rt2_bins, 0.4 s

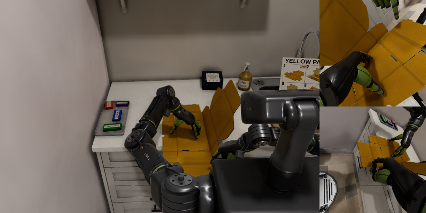R 344 16 959, -6 -7 -100, 66 75 -9, 0, tips 33 78 95, 29 110 122, 5 40 64, -10 38 59, -22 38 54. L 570 169 942, 1 11 -99, 15 98 11, 96, tips 15 12 123, 21 -106 124, 4 -106 125, -13 -107 122, -28 -104 102. Base. Camera -368 249 1744, 82 2 -56, 0 -100 -4

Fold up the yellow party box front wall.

0 123 203 121 128 128 116 255 128 128 128 128 128 128 128 128 128 128 128 128 128 128 128 128 129 124 128 128 128 0 128 128 128 128 128 128 128 128 128 128 128 128 128 128 128 128 128 128
